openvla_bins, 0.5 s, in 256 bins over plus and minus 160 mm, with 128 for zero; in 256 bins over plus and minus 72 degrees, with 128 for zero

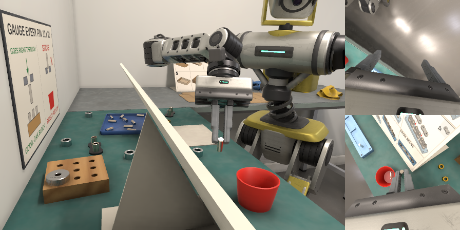R 94 43 475, -10 94 -32, -99 -7 12, 10. L 501 57 345, -3 96 28, 71 21 -67, 110. Base. Camera 1096, 3 -96 -28

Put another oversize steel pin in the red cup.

177 153 115 136 130 127 1 128 128 128 128 128 128 255 128 128 128
